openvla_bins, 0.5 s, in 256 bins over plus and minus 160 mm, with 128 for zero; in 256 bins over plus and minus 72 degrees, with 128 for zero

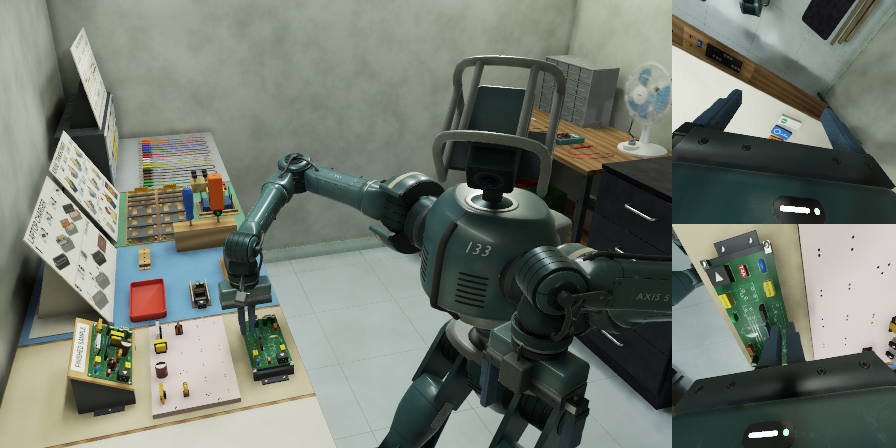R -202 239 1376, -1 91 42, -96 12 -27, 8. L 237 251 755, 0 90 43, 56 36 -75, 110. Base. Camera 865, 0 -90 -43

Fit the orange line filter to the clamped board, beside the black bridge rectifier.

41 115 157 128 128 128 63 128 128 128 128 128 128 255 128 128 128
